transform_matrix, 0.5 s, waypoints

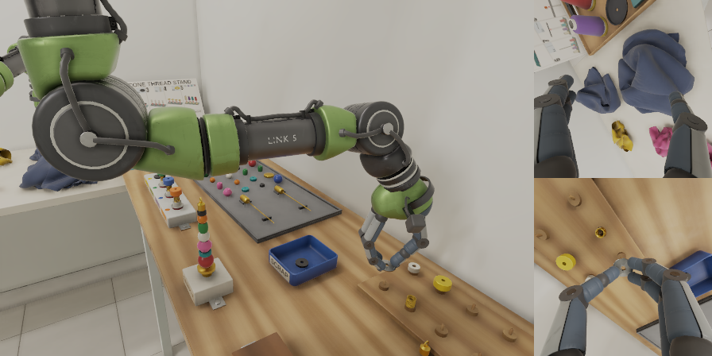R 340 -548 72, -1 2 -100, -38 92 3, 10, tips 0 -13 144, 12 15 146, -12 13 146. L 521 466 149, 49 27 -83, -80 -25 -55, 126, tips 0 75 145, 12 -74 147, -12 -74 147. Base. Camera -157 -542 419, 84 37 -40, 41 -91 1
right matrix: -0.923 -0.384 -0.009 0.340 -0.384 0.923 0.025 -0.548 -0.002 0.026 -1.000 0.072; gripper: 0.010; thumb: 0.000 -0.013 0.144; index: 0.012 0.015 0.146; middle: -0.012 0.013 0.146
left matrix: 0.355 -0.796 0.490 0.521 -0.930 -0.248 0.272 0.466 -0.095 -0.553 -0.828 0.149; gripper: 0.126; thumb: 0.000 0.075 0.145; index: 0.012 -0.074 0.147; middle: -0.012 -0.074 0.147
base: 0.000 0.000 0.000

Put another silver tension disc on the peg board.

right matrix: -0.925 -0.381 -0.012 0.341 -0.381 0.924 0.018 -0.549 0.004 0.021 -1.000 0.066; gripper: 0.000; thumb: 0.000 0.002 0.136; index: 0.012 0.001 0.140; middle: -0.012 0.000 0.140
left matrix: 0.355 -0.796 0.490 0.521 -0.930 -0.248 0.271 0.466 -0.093 -0.552 -0.828 0.149
